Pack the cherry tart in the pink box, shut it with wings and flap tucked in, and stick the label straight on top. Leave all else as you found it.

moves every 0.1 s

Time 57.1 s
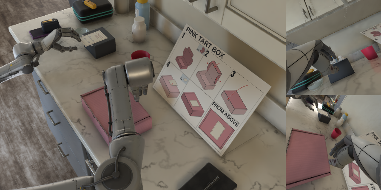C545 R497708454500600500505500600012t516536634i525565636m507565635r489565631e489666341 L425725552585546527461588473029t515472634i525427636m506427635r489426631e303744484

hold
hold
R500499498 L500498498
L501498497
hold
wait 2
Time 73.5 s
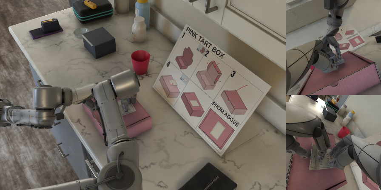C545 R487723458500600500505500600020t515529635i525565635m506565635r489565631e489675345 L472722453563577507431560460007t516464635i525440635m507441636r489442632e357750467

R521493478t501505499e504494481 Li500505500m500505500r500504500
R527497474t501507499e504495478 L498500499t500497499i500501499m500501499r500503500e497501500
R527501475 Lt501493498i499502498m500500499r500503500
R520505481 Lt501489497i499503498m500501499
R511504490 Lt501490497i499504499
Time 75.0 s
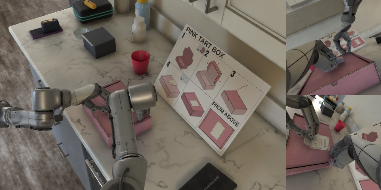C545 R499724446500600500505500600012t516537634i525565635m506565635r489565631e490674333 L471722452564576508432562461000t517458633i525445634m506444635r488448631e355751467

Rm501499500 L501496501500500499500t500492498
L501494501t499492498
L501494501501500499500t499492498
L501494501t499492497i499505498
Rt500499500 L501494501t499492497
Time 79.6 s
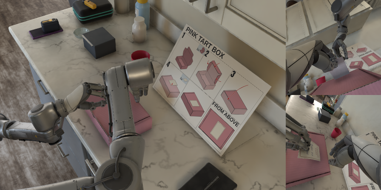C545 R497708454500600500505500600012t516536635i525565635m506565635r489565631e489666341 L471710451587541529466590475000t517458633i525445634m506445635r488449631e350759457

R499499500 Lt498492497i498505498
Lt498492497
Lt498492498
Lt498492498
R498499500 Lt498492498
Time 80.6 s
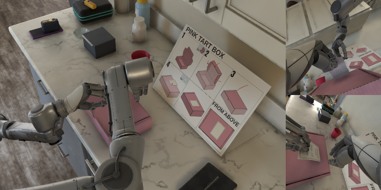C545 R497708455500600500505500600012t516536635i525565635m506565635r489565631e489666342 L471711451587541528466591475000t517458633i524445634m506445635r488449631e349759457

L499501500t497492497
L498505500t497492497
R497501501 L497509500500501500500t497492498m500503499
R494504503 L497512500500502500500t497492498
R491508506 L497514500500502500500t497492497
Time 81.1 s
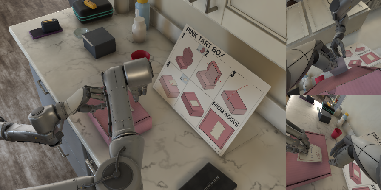C545 R496709455500600500505500600012t516536635i525565635m506565635r489565631e489666342 L471715451587541527465591475000t517458634i524445634m507445635r488449631e347761456

R487512508 L498514499t497492497m500504498
R485515510 L498512499t497492497
R485517510e498507511 L498510499t497492497e495502499
R486520508 L498507500t496492497
R488521506 Lt496492497
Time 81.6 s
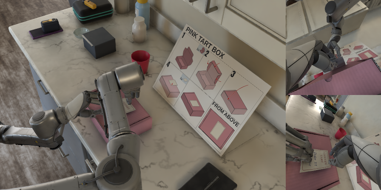C545 R489719460500600500505500600012t516536635i525565635m506565635r489565631e488670346 L470721451587541526465591476000t517458633i524445634m507445635r488449631e343763455

R490522503 Lt496492497
R493517501 Lt496492497
R496511500 Lt496492497
R498506499 L499499499t496492497
R499506499 Lt496491498i500505499
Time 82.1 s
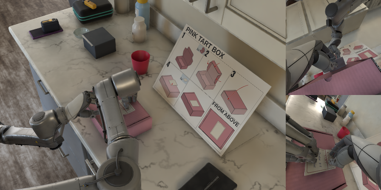C545 R487724461500600500505500600012t516537635i525565635m506565635r489565631e488674347 L470721451587541526465591476000t517458633i524445634m507445635r488449631e343763455

Rt500500499 Lt496491498
Lt496491497
R499506500 Lt496491497
R499506499m500501500 Lt496491497
Rt500505499i500499500m501500500 Lt496491497
Rt501509498i499496499m500498500 Lt496491497
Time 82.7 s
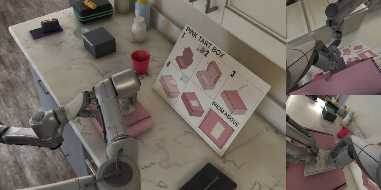C545 R487724461500600500504500600013t516536634i525564635m506565635r489565631e488675347 L470721451587541526465591476000t517458634i525446635m507445635r488449631e343763455

Rt501512497i499495498m500497499 L501500500t496491497
Rt500508498 Lt496491497
Rt499493502i501503501m500501501 Lt496491497
Rm500503502 Lt496491497
Rt498490503i501506503m500503503 Lt496491497
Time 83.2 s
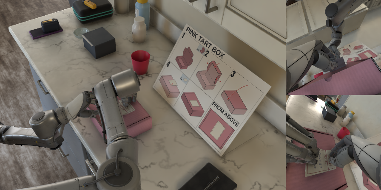C545 R487725461500600501505499600004t517542633i524562634m506563634r489565631e488675347 L470721451587541526465591476000t517458634i525445635m507445635r488449631e343763454

Rt498491502 Lt497493497m500503499
Rt498491502i501506502m501503502 L501499501499500501500t499497499i500502499m500501499
R500506499499501500500t499492502 L502498501498500503500t500501500i500499500m500499500
Ri501507502m501504502 L503498502497500505500r500499500
R499506498i501506502m500504502 L504498502496500507500t500501500i500499500m500499500r500498500
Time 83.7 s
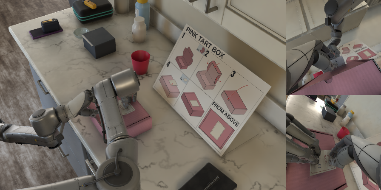C545 R487724461501600501505499600010t516537634i525563635m507564635r489565631e488675347 L471720451586545525462589473000t517459634i525444635m507444635r488449631e345762456

Rt499494502i501506502 L503498501495500508500t500501500i500499500m500498500
R499506498 L503498501495500509500t500503500i500498500m500497500r500497500
R498506498t499494501 L502499501494500509500t499507500i500490500m500492500r500492500
Rt499494501 L502499501494500509500t499509500m500491500r500489500
Ri501505501m500503501 L501500501495500509500t499508500i500494500r500489501
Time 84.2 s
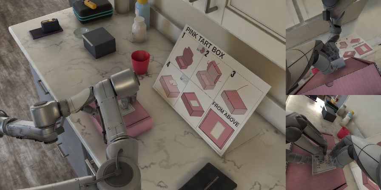C545 R486724461501600501506499600013t516536635i525565636m507565636r489565631e488675347 L472721452577561519448578464016t516467634i525434635m507435635r488438631e351757460

R497507498 L501500501496500508500t499506500r500493501e511489511
L501500501496500506500
R497507498t499496501 L500499501497500504500
L500499501498500503500
R497507498t499496500 L500499501499500502500t500501501
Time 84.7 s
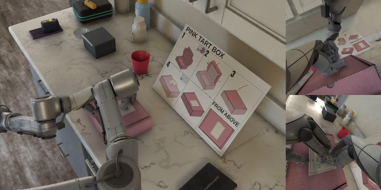C545 R486724461501600501506499600014t516536635i525566636m506566636r489565631e488675347 L473721452571568516441571460021t515471634i525434635m507434635r488433631e354754463

R497507498i501503500m500501500 L500500501499500502500t500500501
L499500501499500502500
R497506498t500498500i501502500 L500500501499500502500t500500501
R497506498 L500500501499500502500
Rt500499501i501500501m500500501 Lt500501501
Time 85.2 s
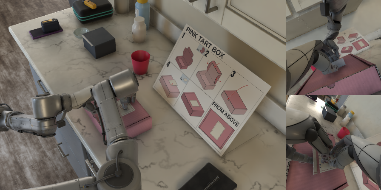C545 R486724460501600501505499600016t516534634i525567635m506566635r489565631e488675346 L473721452569571514439568459018t515468635i525434635m507434635r488433631e356753464

Rm500499501
Rt500500501i500499501 Lt500501500
hold
Ri500499500m500499500 Lt500501500
R498507498t500501500
Ri500499499 Lt500501500
Rt500501499 L498499499
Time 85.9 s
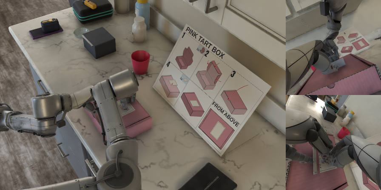C545 R486724460501600501505499600014t516535635i525566636m506565636r489565631e488675346 L473721452569571514439568459018t515468635i525434635m507434635r488433631e356752464

R497506498t500501499i499498499 L497499499
Rt500501500m501500500 L496499498
R496505498t500501500 L494498497
R496505497t500501500 L493498496t500499499
R496505497t500501500m500501500 L492497496t500498499
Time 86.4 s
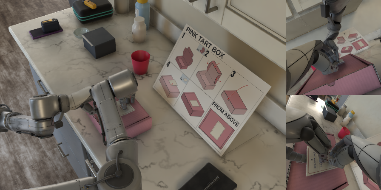C545 R485724460501600500505500600011t516537634i525564635m507564635r489565631e488675346 L471721451569571514439568459018t515468634i525434635m507434635r488433631e355753464

L493498496
R496504498 L493498495
R497504498 L492497495
R497504497m499501501 L491496495
R497504497i501501501 L490496494
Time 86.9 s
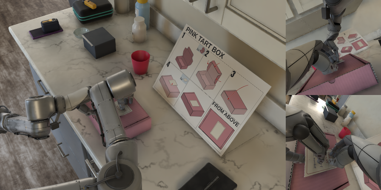C545 R483724459500600500505500600010t516537634i525564635m506564635r489565631e489675345 L468721449569571514439568459016t516466634i525434635m507434635r488433631e354754463

R497504497t500499500 L491497494t500502500
L492497495t500503500
R498505498i500503501m500502501 L494497496
Lt500500501
L499500500t500498500
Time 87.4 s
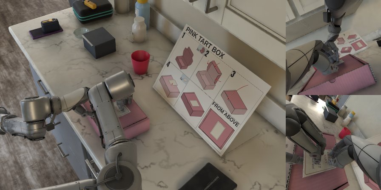C545 R483724458501600501505499600011t516537634i525563635m506564635r489565631e489675345 L465720447569571514439568459019t515469634i525434635m507434635r488433631e353755462

Ri500503501 Lt501497500
Rt500499501m501502501
Ri501504501
Rt500498501 Lr500501500
R500503499 L499500500501500498500t500497500i500504500m499504500r500504500
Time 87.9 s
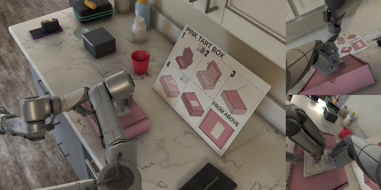C545 R483724458501600500505500600011t516538634i525564635m507565635r489565631e489675345 L465720447569571514439568459016t516466634i525434635m507434635r488434631e353755462

R500501499 L499500500502500495500t501496500i500505500m499505500r500505500
R502498497i500504501 L498501500505500492500t501496500i500505500m500505500r500505500e486506498
R504494495t499497500 L497502499507500488500t501496500i500505500m500505500r500505500
R510492490t500499500i500502500 L496502498508501487500i500505500m500505500r500505500
R517492483t500501499i500498499m500499499 L496502498508501487500t501497500i500506500m500505500r500505500
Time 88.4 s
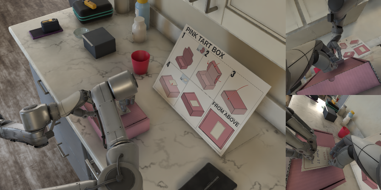C545 R486722456500600500505500600016t516535635i525568636m507566636r489565631e489674343 L465720447580556521452581467001t517460634i525442636m506442635r488442632e346759460

R523495478i500497499 L498502498506501490500t501497501m500504500
R525499476t500501500e503498478 L499502498504501494500t501496501
R522503479e502498482 Lt501495500m500501500
R516505485 L499500500500500498500t501496498i499504499m500502499r500503500
R509505491 Lt501492497i498507498m500504498r500504500
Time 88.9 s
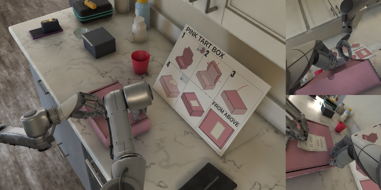C545 R497723446500600500505500600012t516536635i525565635m507565635r489565631e490672333 L465721447584549523458586471000t517459635i525444636m507444636r488446632e341762457

R503504496 L499499500t501490496i498508497
R500504499 Lt501489496
R499504500 Lt501488496m499504498
Lt501488496
Lt501489497
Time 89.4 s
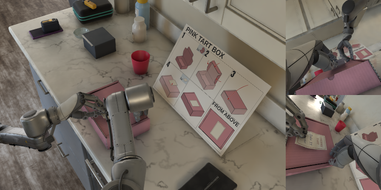C545 R498724445501600500505500600012t516537634i525565635m507565635r489565631e491673332 L464720447585548523458586471000t517458634i525446636m506445636r488448632e341763456

Lt501489497
Lt501489497
Lt501489496
L500497501t500489496
L501494502t500490497m500505498e505495507
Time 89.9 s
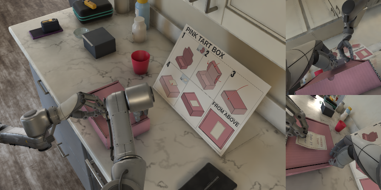C545 R498724445501600500505500600012t516537634i525565635m507565635r489565631e490673332 L465720447585548523458586471000t517458634i525445636m506445636r488449632e342762456

Rt500499500 L503490502t500490497
L504487503t500490497
L505486504t500489496
L506484504t500489496m500504498
L506485504t500489496
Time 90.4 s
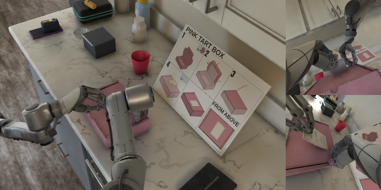C545 R498724445501600500505500600012t516536634i525565635m507565635r489565631e491673332 L468713449585548523458586471000t517458634i525446636m506445636r488449632e347759460

L506484505t500489497
L506487504t500489497
L505489503t500489497
L502494502t500489496
L500497501t500490496
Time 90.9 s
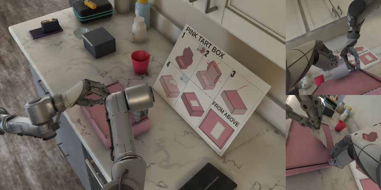C545 R498724445501600500505500600012t516536634i525565635m507565635r489565631e491673332 L470708451585548523458586471000t517458635i525445636m506445636r488449632e352756462

Rm499500500 Lt500490497
Ri500500501 Lt500490497
Lt500489497
R498500500 L499501500t500489496
R497496502 L498504499t499489496e497500501
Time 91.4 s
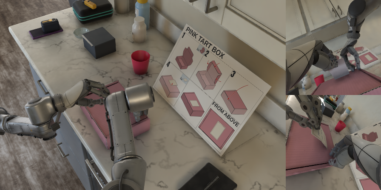C545 R498724445500600500505500600012t516536634i525564636m506565635r489565631e491673332 L470709451585548523458586471000t517458635i525445636m506445636r488449632e352756462

R496488505 L497509499t499490496
R493480507 L495512498500499500500t499490497
R490481511i500500499 L494513497t499490497m500505498
R487487515 L495513497t499489497
R485492519 L496514498t499489496
